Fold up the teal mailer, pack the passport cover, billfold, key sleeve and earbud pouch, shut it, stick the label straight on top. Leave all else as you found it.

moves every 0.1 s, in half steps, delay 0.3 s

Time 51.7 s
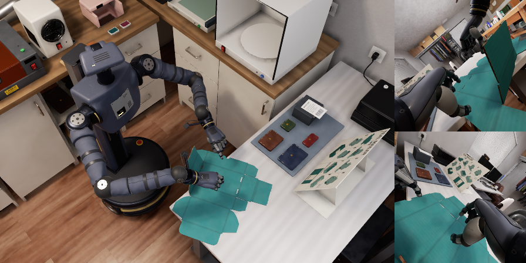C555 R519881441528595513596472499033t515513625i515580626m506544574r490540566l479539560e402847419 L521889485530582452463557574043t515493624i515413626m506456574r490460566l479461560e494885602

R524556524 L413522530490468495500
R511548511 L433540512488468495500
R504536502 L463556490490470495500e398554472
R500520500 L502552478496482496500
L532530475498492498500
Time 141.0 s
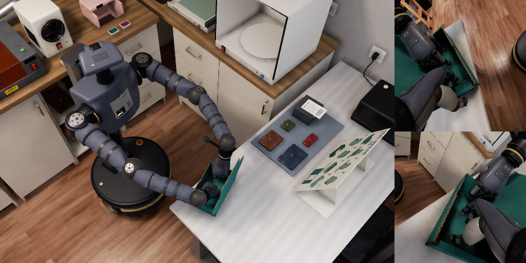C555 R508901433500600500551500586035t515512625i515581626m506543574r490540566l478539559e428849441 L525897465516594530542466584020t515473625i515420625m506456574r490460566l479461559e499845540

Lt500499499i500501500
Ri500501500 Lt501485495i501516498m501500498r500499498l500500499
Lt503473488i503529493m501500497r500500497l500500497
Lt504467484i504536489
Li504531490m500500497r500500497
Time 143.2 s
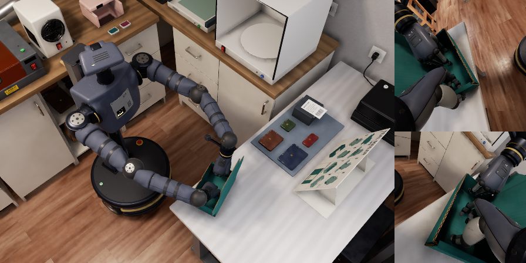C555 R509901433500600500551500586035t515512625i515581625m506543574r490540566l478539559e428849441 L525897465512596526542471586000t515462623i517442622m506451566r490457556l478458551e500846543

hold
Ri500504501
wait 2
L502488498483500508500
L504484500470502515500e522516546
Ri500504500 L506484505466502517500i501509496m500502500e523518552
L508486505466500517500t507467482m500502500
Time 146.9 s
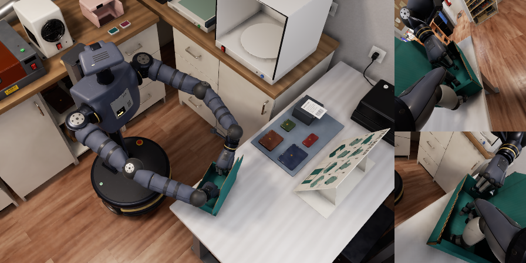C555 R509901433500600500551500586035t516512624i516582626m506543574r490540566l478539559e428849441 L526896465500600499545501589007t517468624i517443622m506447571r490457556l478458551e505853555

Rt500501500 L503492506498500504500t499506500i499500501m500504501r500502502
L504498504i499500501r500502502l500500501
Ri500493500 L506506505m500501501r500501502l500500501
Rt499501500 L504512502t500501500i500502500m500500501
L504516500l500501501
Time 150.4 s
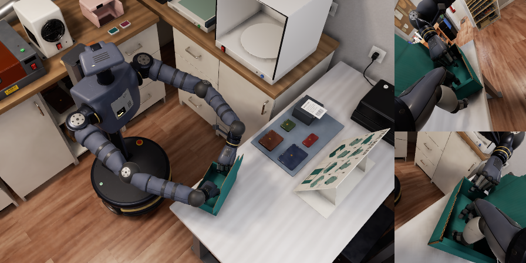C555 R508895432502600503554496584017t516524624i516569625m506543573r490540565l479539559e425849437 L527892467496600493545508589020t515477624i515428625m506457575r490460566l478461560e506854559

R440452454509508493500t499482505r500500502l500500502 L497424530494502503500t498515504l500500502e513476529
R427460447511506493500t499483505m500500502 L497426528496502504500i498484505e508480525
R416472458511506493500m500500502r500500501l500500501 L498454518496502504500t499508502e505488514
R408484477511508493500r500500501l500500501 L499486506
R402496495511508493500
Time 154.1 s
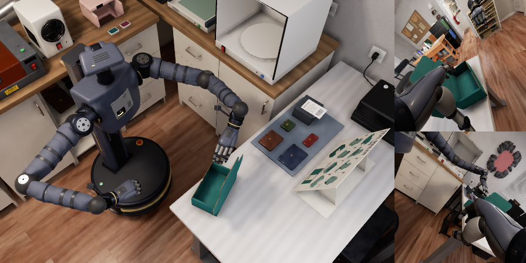C555 R427878431531591528568458560017t515524625i515569625m506543575r490540566l478539559e323839420 L526868474492598484547518586096t514534609i519374610m504377611r487379610l470386595e510846567

R500482500e500480500 L500482502e500480502
R500470500e500468500 L500468500l500499499e500468500
R500458502e500458500 L500458500e500458500
R500448500e500452500 L498448500e500452500
R498444500e500452500 L500444502e500450500
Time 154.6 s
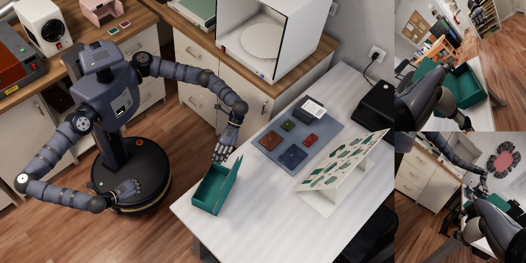C555 R427875430531591529568458560017t515524625i515569625m506543575r490540566l478539559e323837420 L526865474492598484547518587096t515536607i521370607m504370608r488369604l469375584e510844568

R498448500e500456500 L500448500e500452498
R500456502e500460500 L500456500e500458500
R502462500e500462500 L500464500e500462500
R500462500e500460500 L500462500e500462500
R500460500e500460500 L500460500e500460500
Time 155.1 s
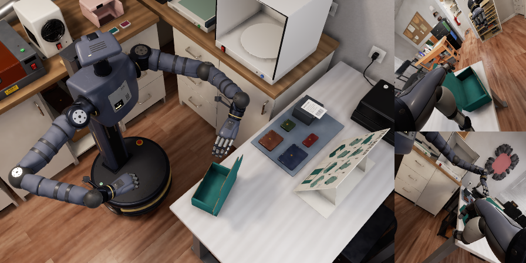C555 R427861431531591528568458560017t515524625i515569625m506543575r490540566l478539559e323825421 L526851474492598484547518587096t515536607i521370607m504370608r488369605l469375583e510831567

R500458500e500460500 L500460502e500460500
R500462500e500460500 L500462502e500460502
R500460502e500458500 L500460500e500458500
R500462502e500458500 L500462500e500460500
R500470500e500458500 L500470500e500464502
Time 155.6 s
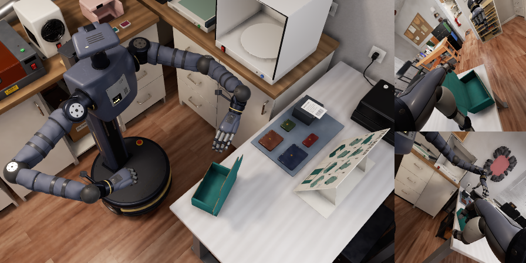C555 R427850430531591528568458560017t515524625i515569625m506543575r490540566l478539559e323814420 L526840474492598484547518587096t515536607i521370607m504370608r488369605l469375583e510820567

R500484500e502474500 L500484500
hold
hold
hold
hold
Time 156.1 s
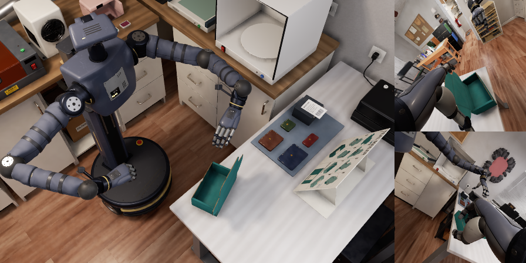C555 R427843431531591528568458560017t515524625i515569625m506543575r490540566l478539559e323803420 L526833474492598484547518586096t515536607i521370607m504370608r488369605l469375583e510810568

hold
B500500503
B500500513
B500500528
L504500504 B500500543
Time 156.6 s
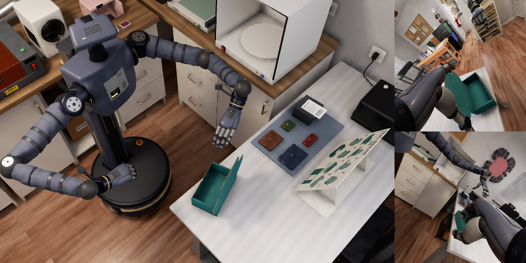C555 R427843431531591528568458560017t515524625i515569625m506543575r490540566l478539559e323804420 L526833474492598484547518587096t515536607i521370607m504370608r488369605l469375583e510811568

R504498504 B500500554
R504498504 L503500506500498500500 B500500563
B500500568
B500500571
R500500500 L498498500 B500500571
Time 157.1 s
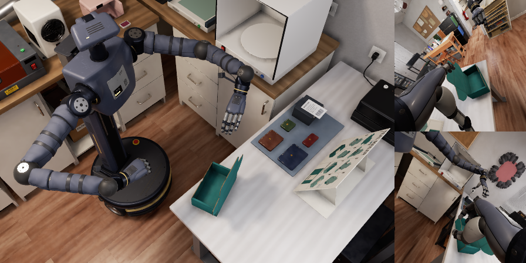C555 R444843438527591533558458570017t515524625i515569625m506543575r490540566l478539559e339804414 L536833496494598484534517592096t515536607i521370607m504370608r488369605l469375583e506810583

B500500567
B500500560
B500500551
R498498498 B500500539
L498500496 B500500525
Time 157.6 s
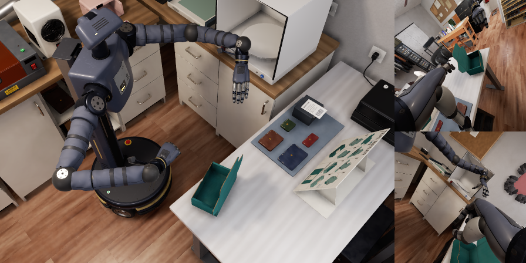C555 R471843459517591539538458582017t515524625i515569625m506543575r490540566l478539559e376804407 L544833538499598483508517598096t515536607i521370607m504370608r488369605l469375583e493811615

R498500496
R496500496 L499498494500502500500 B506500498
L498498496 B517500488
R504502498 B530499480
B542499472
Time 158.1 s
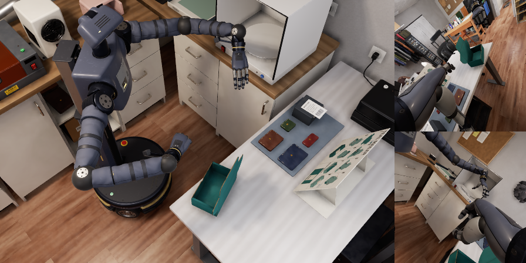C555 R480843468513591540529458586017t515524625i515569625m506543575r490540566l478539559e394804408 L544833555500598482498518598096t515536607i521370607m504370608r488369605l469375583e483811628

R508504497 L510506497 B552499468
L506504497 B558498464
B561498460
B561498462
B558498464
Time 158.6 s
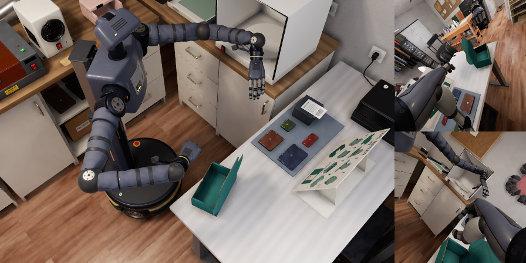C555 R493843456517591539537458583017t515524625i515569625m506543575r490540566l478539559e400803405 L565832537499598482507518598096t515536607i521370607m504370608r488369605l469375583e507811617

B552498467
B543499473
B532499481
B519499488
R495496506 L493494505 B507500494
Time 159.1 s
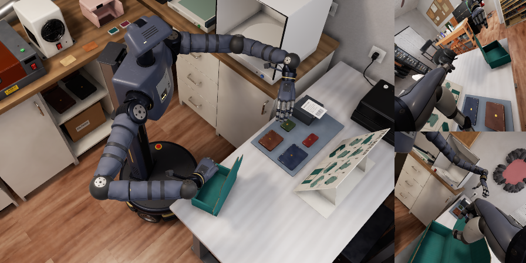C555 R510843436522591536548458577017t515524625i515569625m506543575r490540566l478539559e411803398 L593833506496598483521518596096t515536607i521370607m504370608r488369605l469375583e548811593

B500500488
B499500471
R496500498 L496500496 B500500453
B500500442
R499502494 B500500439
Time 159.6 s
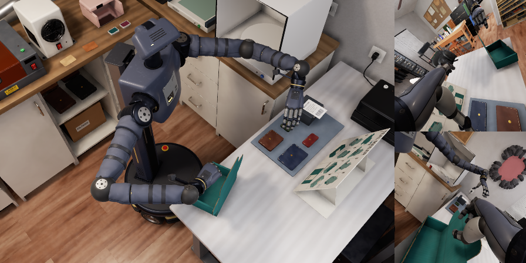C555 R511842431524591535552458574017t515524625i515569625m506543575r490540566l478539559e413804396 L597832496495598483526518595096t515536607i521370607m504370608r488369605l469375583e559810584

L498498500 B500500444
B500500455
B500500470
L504500504
R506502501 L506502505
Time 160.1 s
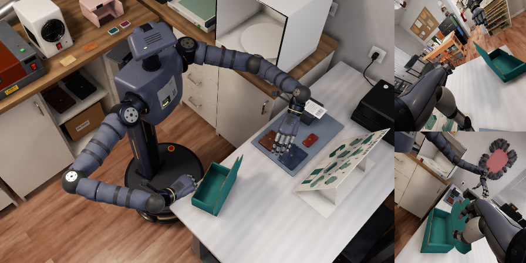C555 R487843417531591529567458562017t515524625i515569625m506543575r490540566l478539559e385803405 L585832462492598485546517587096t515536607i521370607m504370608r488369605l469375583e567811558

R504500502
L500500502
hold
hold
hold
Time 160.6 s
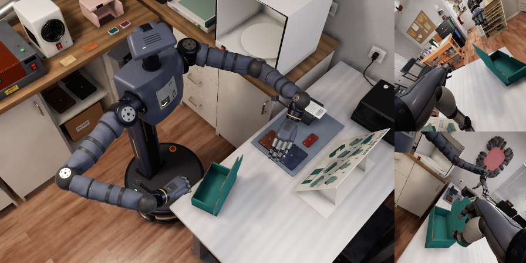C555 R483843416531591528569458559017t515524625i515569625m506543575r490540566l478539559e379804408 L583833458491598485548518586096t515536607i521370607m504370608r488369605l469375583e568811552

hold
hold
hold
hold
Le495520491
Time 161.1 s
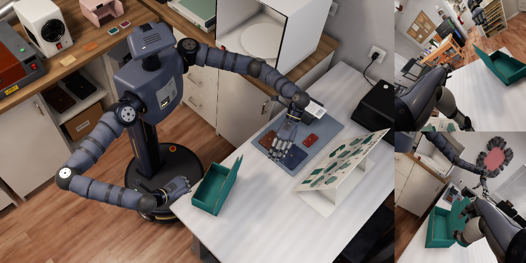C555 R483843416531591528569458559017t515524625i515569625m506543575r490540566l478539559e379804408 L583833458491598485548518586096t515536607i521370607m504370608r488369605l469375583e568811552

Le490536481
Le486542477
Le486536475
Le485534472
Le481532470
Le479530468
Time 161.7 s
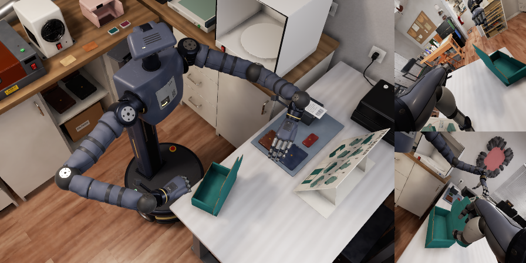C555 R483843416531591528569458559017t515524625i515569625m506543575r490540566l478539559e379804408 L583832458491598484548518586096t515536607i521370607m504370608r488369605l469375583e566817549

Le479526464
L500500500e477526464
Le475522464
Le473518461
hold
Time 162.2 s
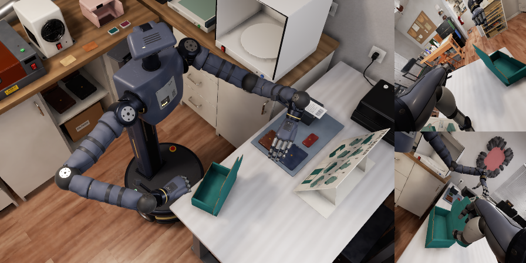C555 R483843416531591528569458559017t515524625i515569625m506543575r490540566l478539559e379803408 L583832458491598484548518586096t515536607i521370607m504370608r488369605l469375583e561826540

Le491504487
hold
hold
L506508505500484500500e508514525
L513516509502468502500e514524547
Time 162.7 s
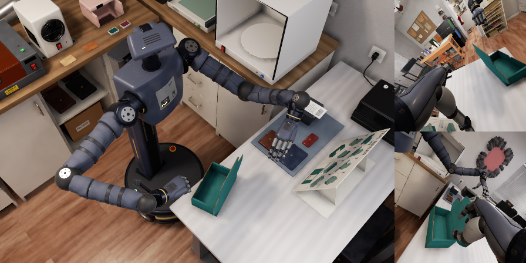C555 R483843416532591528569458559017t515524625i515569625m506543575r490540566l478539559e379804408 L583832458491598485548518586096t515536607i521370607m504370608r488369605l469375583e556830533

L515520513502464502500e511526549
L513518511502464502500e502528538
L511518509502464504500
L513518507502464504500
L513518507502464502500
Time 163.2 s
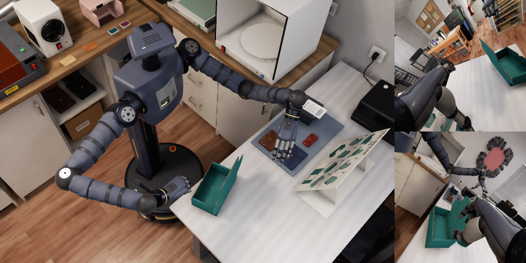C555 R483843416531591528569458559017t515524625i515569625m506543575r490540566l478539559e379804408 L585835460493599484531517593096t515536607i521370607m504370608r488369605l469375583e558834540

L515518511502464502500
L515520511502464502500
L513520509502464502500
L513518509502464502500
L513518509502464502500
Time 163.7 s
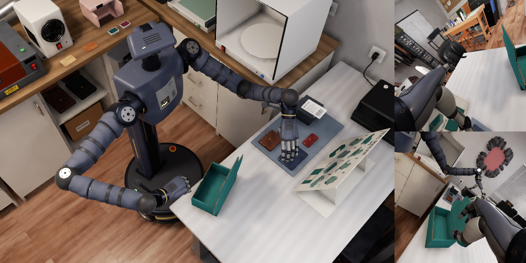C555 R483843416531591528569458559017t515524625i515569625m506543575r490540566l478539559e379804408 L589840462496599484497516599096t515536607i521370607m504370608r488369605l469375583e556841546

L513518509502464502500
L513518509502464502500
L513518509504464502500
L513520509504464502500
L513518509502464502500
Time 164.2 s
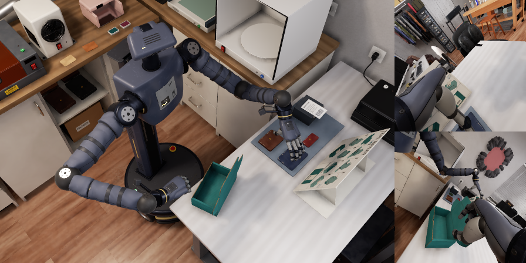C555 R483843416531591528569458559017t515524625i515569625m506543575r490540566l478539559e379804408 L593846465499599485463514592096t515536607i521370607m504370608r488369605l469375583e553847550

L513518509502464502500
L513518509502464502500
L513518509502464502500
L513520509504464502500
L513520509504464502500
